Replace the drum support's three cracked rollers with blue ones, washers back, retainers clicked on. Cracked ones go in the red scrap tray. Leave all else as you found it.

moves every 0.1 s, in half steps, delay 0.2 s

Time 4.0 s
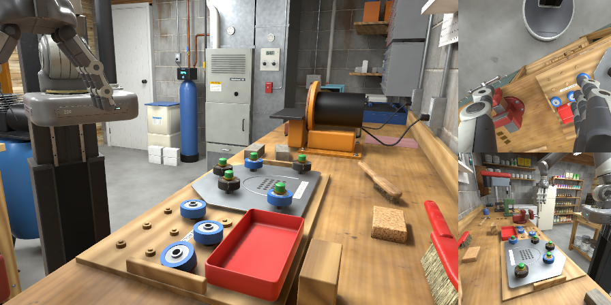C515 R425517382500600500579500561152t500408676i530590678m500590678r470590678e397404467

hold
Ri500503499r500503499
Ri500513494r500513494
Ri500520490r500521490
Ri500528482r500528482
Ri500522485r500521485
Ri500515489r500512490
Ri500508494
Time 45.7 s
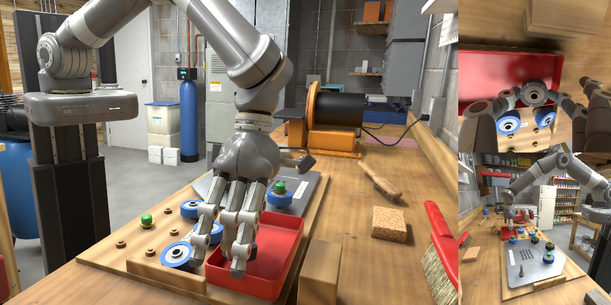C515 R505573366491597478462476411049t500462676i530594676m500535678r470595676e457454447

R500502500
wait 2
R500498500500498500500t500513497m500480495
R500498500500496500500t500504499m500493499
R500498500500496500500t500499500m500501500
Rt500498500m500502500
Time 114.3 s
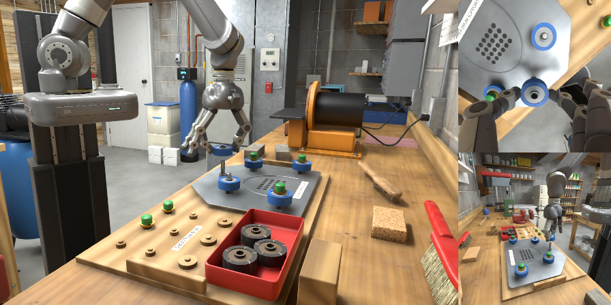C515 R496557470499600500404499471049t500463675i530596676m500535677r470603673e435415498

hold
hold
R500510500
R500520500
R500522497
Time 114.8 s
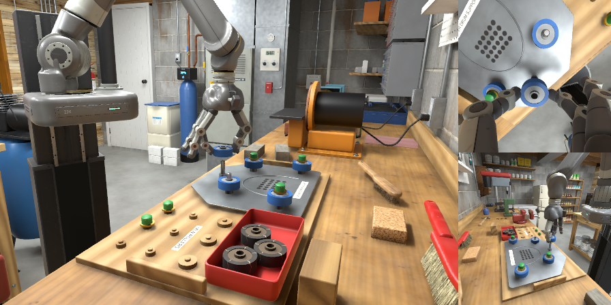C515 R496558471500600500404500471049t500463675i530596676m500535677r470603673e436416498

R498520499
R498528499498502499500e516512492
R500540500
R500538500
R500528500
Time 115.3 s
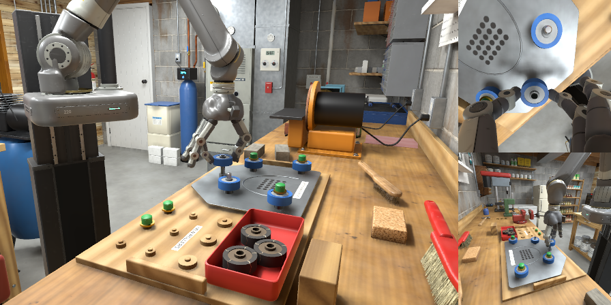C515 R497566470500600500404500471049t500463675i530596676m500535677r470603673e441420497

R499514502
R498504499
hold
hold
R500498500500498500500t500513497i500499500m500480495r500504498
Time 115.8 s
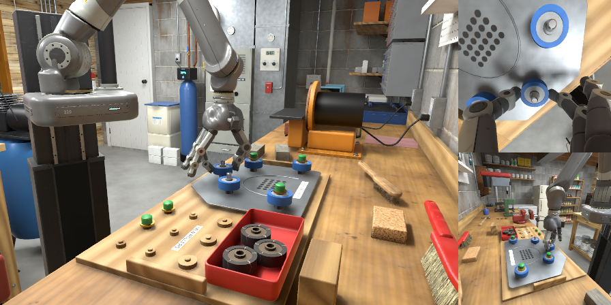C515 R496570470500600500404500471049t500463675i530596676m500535677r470603673e444422496

R500498500500496500500t500504499m500493499r500501499
R500500500500496500500t500499500i500501500m500501500r500501500
R500496500t500498500i500501500m500502500r500499501
R500480500500502500500t500497500m500503500
R500460500500504500500t500496500m500503500
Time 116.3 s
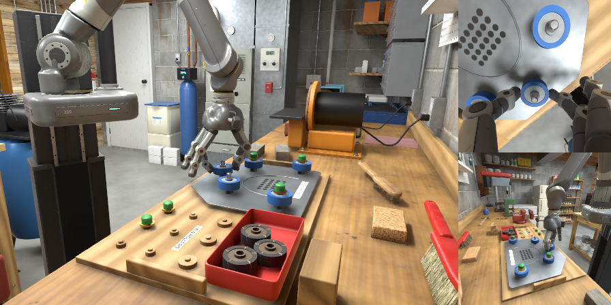C515 R497570470500600500405500469053t500461675i530596676m500537678r470604673e444421496

R499444502t500494500i500514492m500505500r500510494
R498440499t500496500i500517490m500504500r500511492
R498462499i500517490r500516488
R500488500i500516489r500512491
Ri500513490r500510492
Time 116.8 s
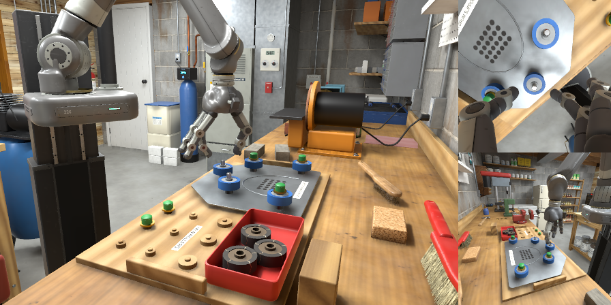C515 R496557470500600500404500471063t500456675i530611668m500542678r470614666e435415497

Rr500506495
Rt500499501i500505496
Rt500492503i500504496m500507502
Rt500477505m500523504
Rt500462503i500502498m500534503r500501499
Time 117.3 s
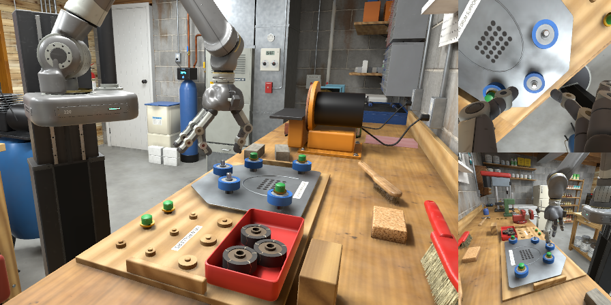C515 R496557470500600500404500471066t500454676i530623659m500543678r470624658e435415497

Rt500459498m500540498
Rt500471496m500529496
hold
Rt500492497
Rt500496499
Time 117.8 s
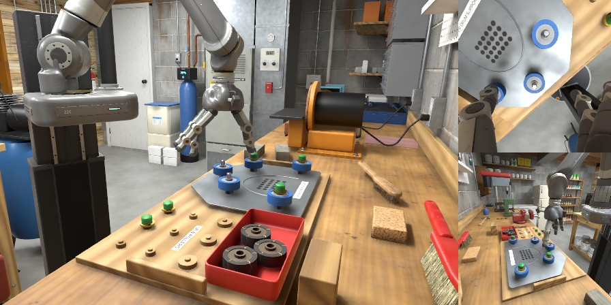C515 R496557470500600500404500471152t500411677i530625657m500589679r470623658e435415497

R500498497t500502499m500496500
R492492484500502500500t500511500m500488500
R481488466500504500500
R466492442501506498500t500510499m500489499
R458496423501508498500t500508499m500489499
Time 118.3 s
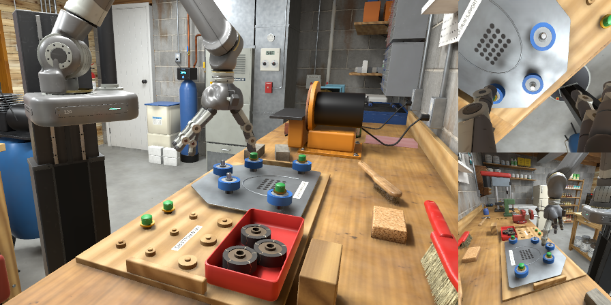C515 R495556467500600500404500472140t500417677i530625657m500580679r470623658e434414496

R453502412500510500500t500507500m500489500
R452506411499510502500t500507500m500488500
R451508413500510500500t500507500m500487500
R451510413500510500500t500507500m500488500
R452512411500510500500t500508499m500488500
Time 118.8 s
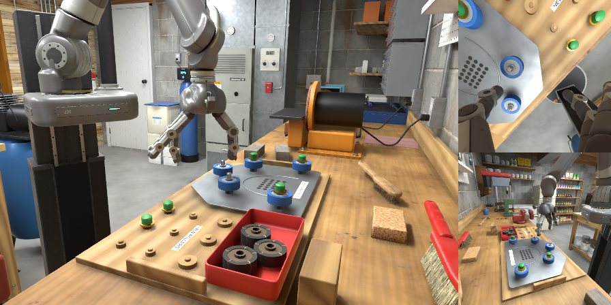C515 R482557443500600500402500481113t500427676i530625657m500563678r470623658e432413485

R453516412499510502500t500508499m500488500
R452518414499510502500t500509500m500488497
R452518414500510500500t500509500m500488491
R452522414500508500500t500510500m500487485
R454526418498508499500t500510500m500488485
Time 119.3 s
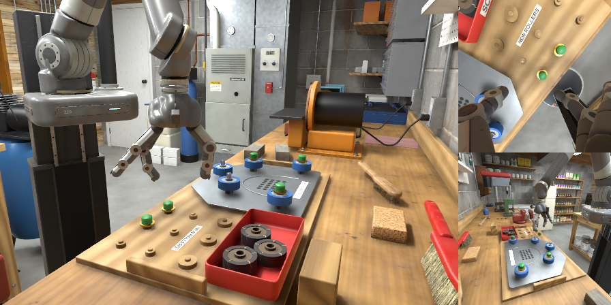C515 R468561419500600501400500490083t500438676i530625657m500544675r470623658e433417472

R462528431497508500500t500510500m500489490
R470528447499506502500t500511496m500497496
R481524466500504500500t500512490m500497499
R490518480t500512486m500497500
R496512492t500512485m500497500
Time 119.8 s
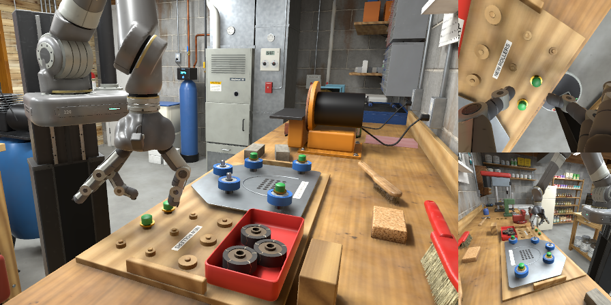C515 R459569401500600501400500496054t500454673i530625657m500531660r470623658e436423459

R498508499t500511490
Rt500506497m500498499
Rt500499504i500496503m500493497r500499500
Rt500497501i500499500m500500499r500501498
R500500500t500499499i500501500m500501501
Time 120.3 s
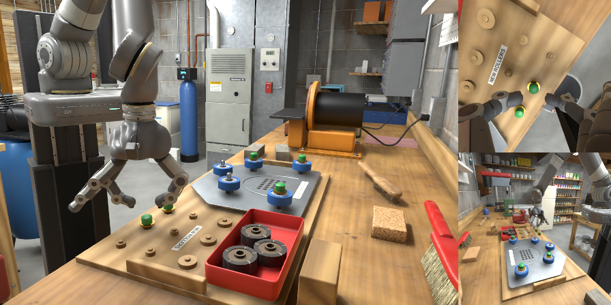C515 R458571400500600501400500496037t500467659i530624657m500527659r470623659e436424457

R500504500t500502497
R500520500m500502501
R500536500t500503499
R500540500r500505496
R500534500t500505500m500496500r500505495
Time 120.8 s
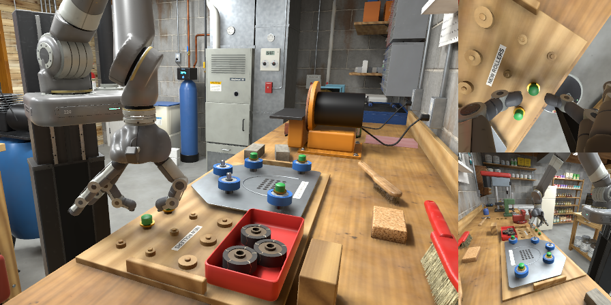C515 R458575400500600501400500496038t500467658i530625657m500528660r470619662e438426455

R499522502t500506500m500495500r500505495
R500508500
Rt500504500m500495500
R500500500t500503500m500495500
Rt500503500m500495500
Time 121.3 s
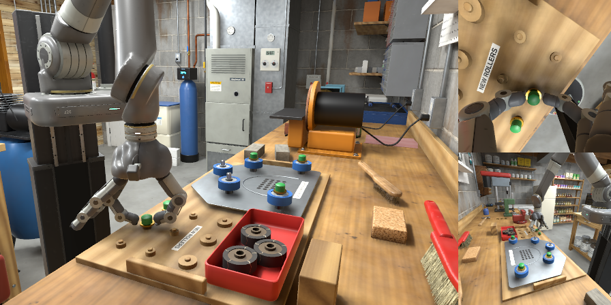C515 R458580400500600500400500496027t500473658i530625657m500523660r470619662e440429453

Rt500503499m500495500
Rt500504499m500495500
Rt500504500m500495500
Rt500502498i500498502m500495497r500504496
Rt500506496i500493506m500489493r500501499
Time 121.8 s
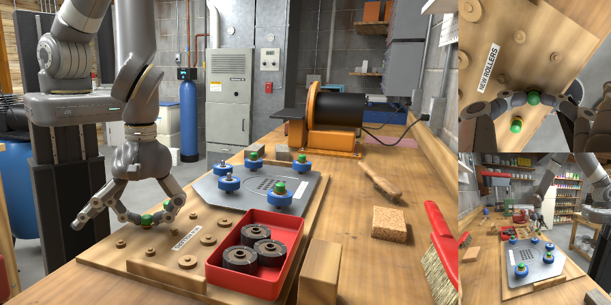C515 R458580400500600500400500496020t500476659i530625657m500519661r470619662e440429453

R500500500t500509494m500484490r500497503
R500492500i500492506r500494504
R500482500t500511495i500492506m500484492r500494504
R500474500i500492506r500494504
R503468502i500492505r500492505
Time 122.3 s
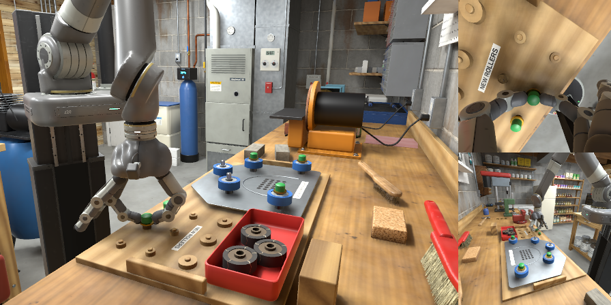C515 R458578400500600501400500497020t500475658i530616664m500518660r470613667e439428454

R512462514i500492505r500492505
R527458528i500492505r500492505
R548460546i500492505r500493504
R563464560499502502500i500492505
R568472566i500492504
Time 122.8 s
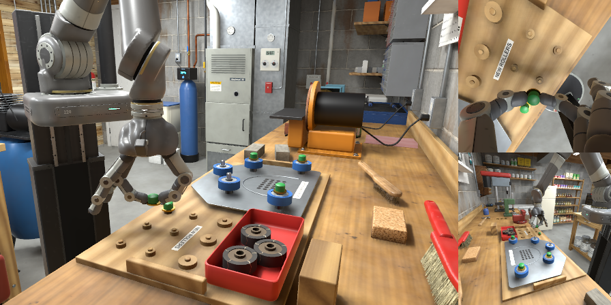C515 R464568406500600500400500497020t500475659i530604672m500518660r470603673e438422463

R568476569
R570482570r500498501
R571484569i500497501e510498540
R571488569
R569492567501502498500
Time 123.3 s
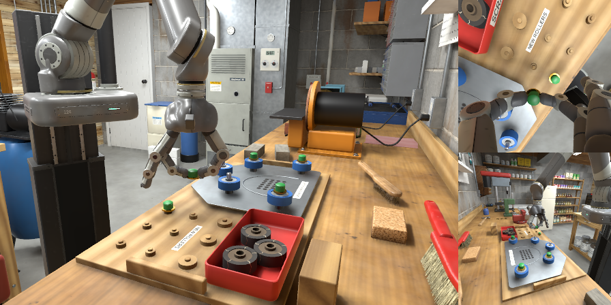C515 R484561426499600500400499497020t500475659i530596676m500518660r470599675e441420478

R561498561
R548502549
R533506532
R520508517
R508508509
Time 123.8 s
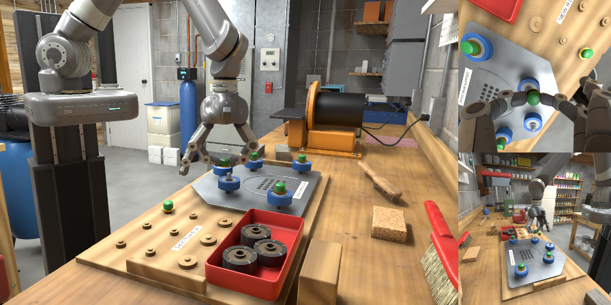C515 R499561441500600500400500498020t500475659i530594676m500518660r470598675e445423487

R504506505
hold
hold
hold
R498510499
R498522499
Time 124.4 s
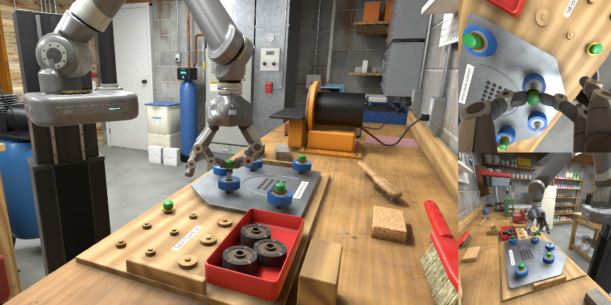C515 R500562442500600500400500498020t500475659i530594676m500518660r470598675e446424487

R498524499
R500518497
R500516500
R500514500
R500508500
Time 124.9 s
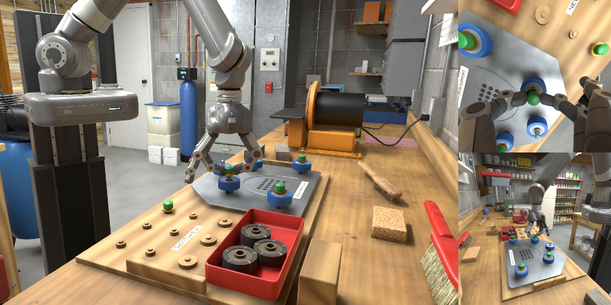C515 R500567442500600500400500498020t500475659i530594676m500518660r470598675e449426486

hold
hold
R500500500500498500500t500508496m500487494r500499500
R500500500500496500500t500503499m500495498
Rt500499500m500501500r500501500
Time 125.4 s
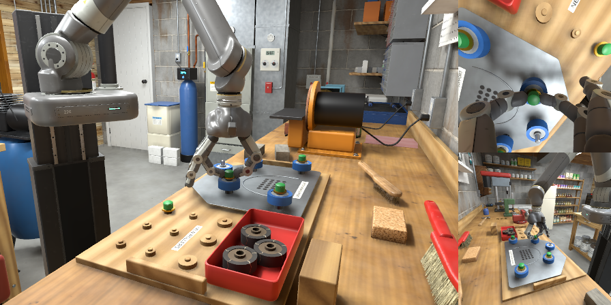C515 R500569442500600500400500498020t500476659i530594676m500518660r470598675e450427485

Rt500497500m500502500r500501500
Rt500496500m500504500
R500498500t500495500m500505500
R500486500t500498500i500514493m500505500r500512492
R500474500t500507499i500530481m500494499r500526482
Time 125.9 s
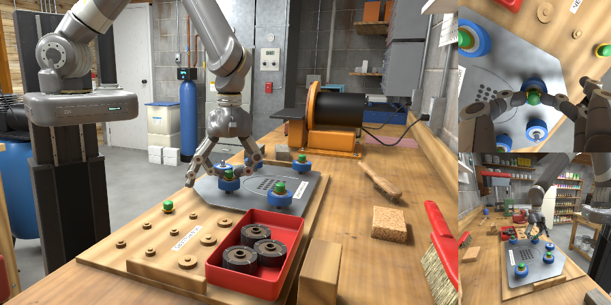C515 R500569442500600500400500497024t500473659i530594676m500521661r470599675e450427485

R497474500500502500500m500494499
R497478500500504500500
R500486500t500505500m500495500
Ri500502498m500495500
Ri500501499
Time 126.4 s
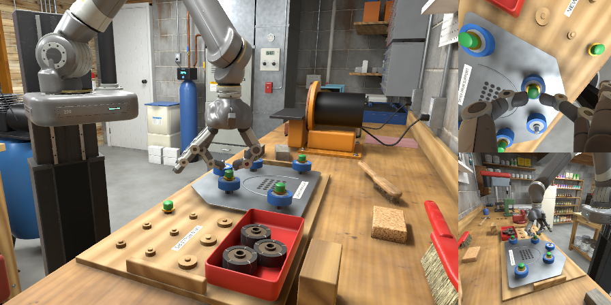C515 R500563442500600500400500498016t500478658i530623658m500517660r470624658e447424487

R500502500t500504500m500495500
R500504500t500504499m500495500
R500506500t500505499m500495500
R498510499t500505500m500495500
R498514499t500504500m500497500
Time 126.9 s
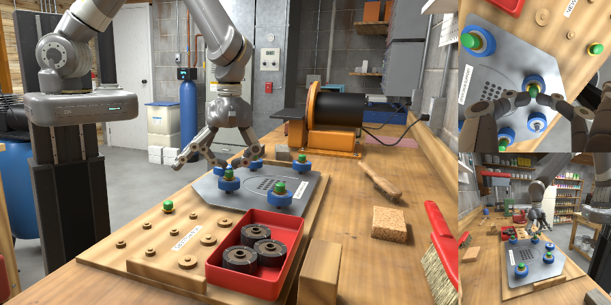C515 R500563442500600500400500498004t500483658i530624657m500510660r470624657e447424487

R500518500t500504500
R500524500t500504500
R499532502
R499536502
R496536502
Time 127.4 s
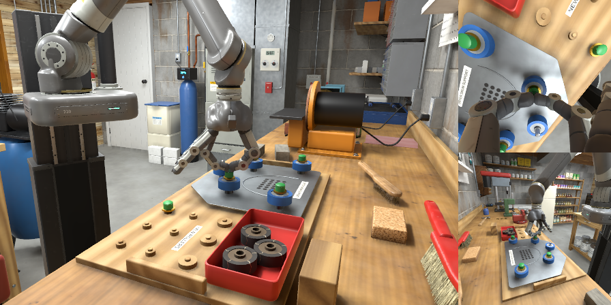C515 R501566442501600500400501498000t500488656i530624657m500508658r470624657e448425486

hold
Rm500498503
Rt500497503
R496532502m500503503
R496516502t500503499i500497503m500492497r500498501
R496500502t500507498i500494505m500488495r500497503
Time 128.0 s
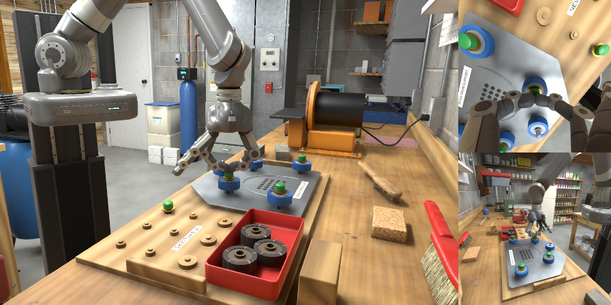C515 R501566442501600500400501498000t500488655i530624657m500509656r470624657e449426486

R496488502t500501500i500496504m500495498r500498502
R496476502t500489503i500500499m500511502r500501499
R500466500t500482504i500504496m500521503r500502498
R500462497t500482504i500504496m500520503r500502498
R487468490m500514502r500505496
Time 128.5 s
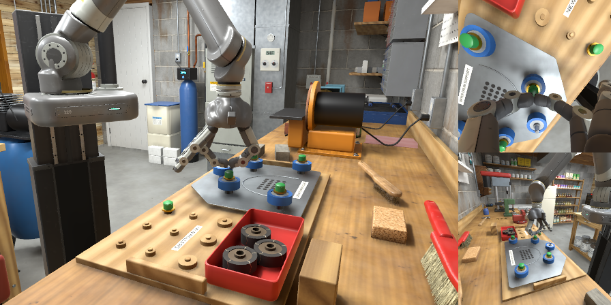C515 R500561442500600500400500498010t500481657i530621660m500515658r470621660e446423487

R468480479i500502499
R446494462t500497500r500503497
R429504451t500499499
R423514447500498500500
R423522447
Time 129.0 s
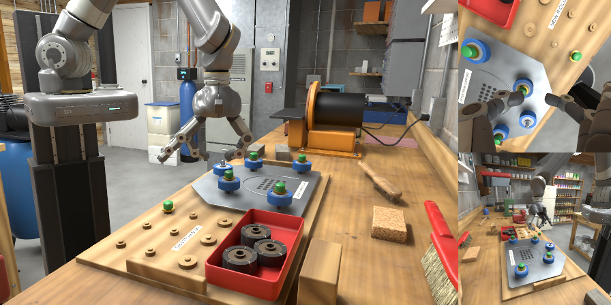C515 R489557434500600500400500498036t500469659i530625657m500528660r470625657e439418484

R424528448
R429534451
R442536461
R459534471499498502500
R478528483
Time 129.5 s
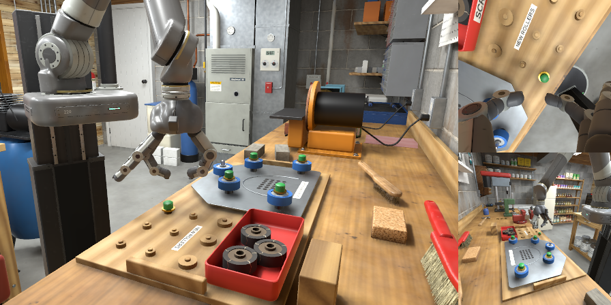C515 R469565421500600500400500497036t500469658i530625657m500528660r470625657e437419473

R488522493500500500500
R495514496
R498508499
hold
hold
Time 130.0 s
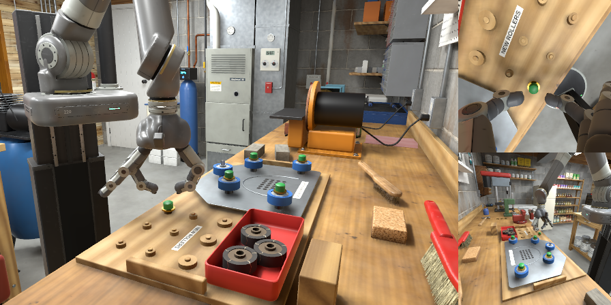C515 R466571418500600500400500497036t500469658i530625657m500528660r470625657e438421468

hold
R500520500
R500538503
R502542501
R500536500t500505500m500496500
R498520499t500506500m500495500
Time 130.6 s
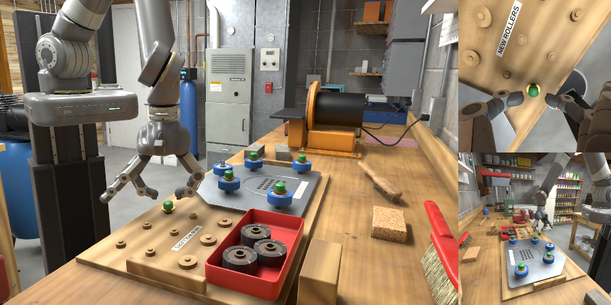C515 R466576418500600500400500497036t500469658i530625657m500528660r470625657e442425465

R500508500
Rt500504500m500495500
Rm500495500
Rt500502500m500495500
Rt500503499m500495500
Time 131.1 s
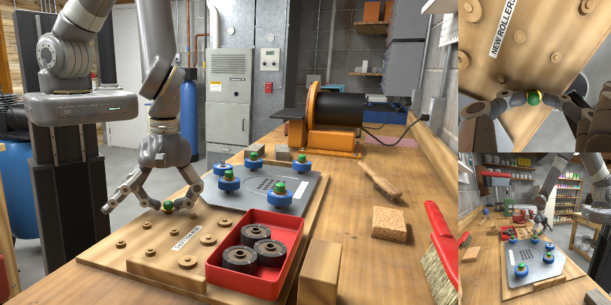C515 R466580418500600500400500497025t500475658i530625657m500523660r470625657e443426464

Rt500504499m500495500
Rt500499499m500499500
Rt500503498i500498501m500494497r500497503
Rt500506496i500495505m500488493r500493506
Rt500509495i500492506m500485491
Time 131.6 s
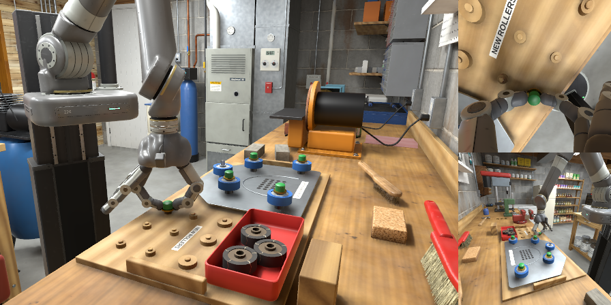C515 R466580418500600500400500497020t500476658i530625657m500519661r470625657e443426464

R500498500i500492506m500485492r500492506
R500490500t500511495i500492506m500484492r500492506
R500482500i500492506r500492506
R500476500i500492505r500492505
R500470503i500492505r500492505
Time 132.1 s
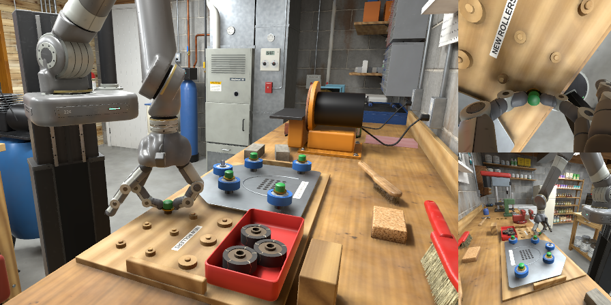C515 R466579418500600500400500497020t500476658i530614665m500519660r470614665e442425465

R508462516i500492505r500492505
R519458534i500492505r500492505
R534460558i500492505r500492505
R545464577i500493504r500494503
R549470585e491484556
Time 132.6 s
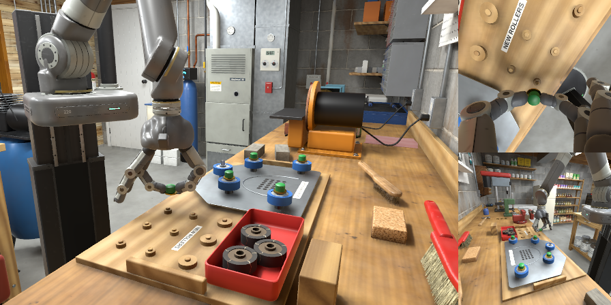C515 R469569424501600500400501497020t500476659i530603673m500519660r470603673e438419475

R549476585500502500500
R549482585r500498501
R551486586
R552490587502500501500
R551492586
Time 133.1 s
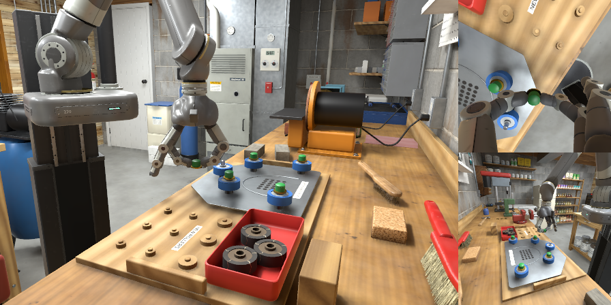C515 R483562448500600500400500498020t500476659i530597676m500519660r470597675e436416491

R543498575
R534502561
R523506540
R515506524
R507506510
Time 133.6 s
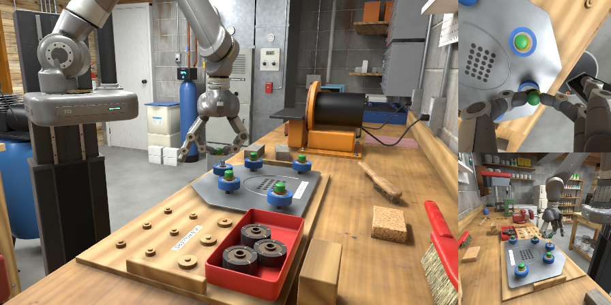C515 R495561468500600500400500498020t500476659i530597676m500519660r470596676e439418501

R502506504
hold
hold
R500500500
hold
